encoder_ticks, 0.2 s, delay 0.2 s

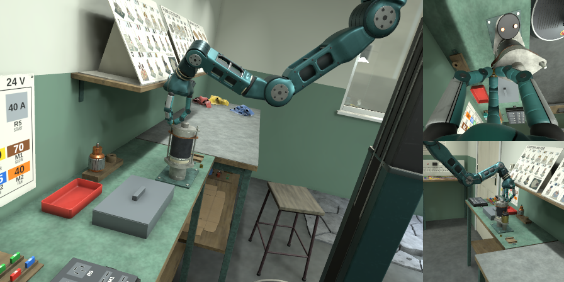R joints -18 37 75 -33 -84 -128, 614 113 213, 6 0 -100, -79 61 -4, 7, tips 0 -11 152, 10 6 152, -10 6 152. Torso joints 813. Base. Camera 273 985 462, 21 -93 -31, -95 -27 18
1838,2470,2899,1671,1088,589,7,0,-11,152,10,6,152,-10,6,152,813,0,0,2048

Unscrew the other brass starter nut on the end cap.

1884,2412,3002,1906,1209,199,18,0,10,139,-17,-9,131,19,-11,130,813,0,0,2048
